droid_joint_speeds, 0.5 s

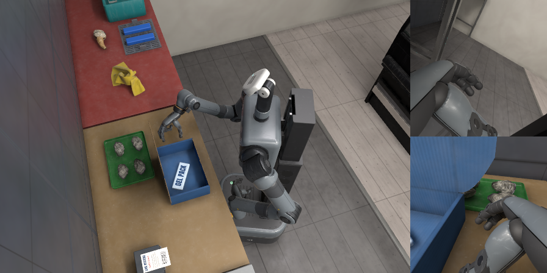R joints 9 14 -14 131 41 -87 30, 484 -47 879, -16 55 -82, 94 33 4, 75, tips 17 1 123, 28 92 125, 6 93 125, -13 40 67. L joints -41 24 -28 104 82 -58 -37, 67 27 534, -60 -66 -46, -77 63 10, 65, tips 17 -6 124, 27 -87 125, 6 -87 124, -13 -40 67. Torso joints 551. Base. Camera 178 909 2343, 7 -55 -83, -99 -10 -2

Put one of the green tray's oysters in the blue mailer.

[-0.01, -0.03, -0.04, 0.00, 0.00, -0.01, 0.09, 0.22, 0.000, 0.000, 0.000, 0.000, 0.000, 0.000, 0.000, 0.000, 0.000, 0.000, 0.000, 0.000, 0.00, 0.00, 0.00, 0.00, 0.00, 0.00, 0.00, 0.32, 0.000, 0.000, 0.000, 0.000, 0.000, 0.000, 0.000, 0.000, 0.000, 0.000, 0.000, 0.000, 0.000, 0.000, 0.000, 0.000]
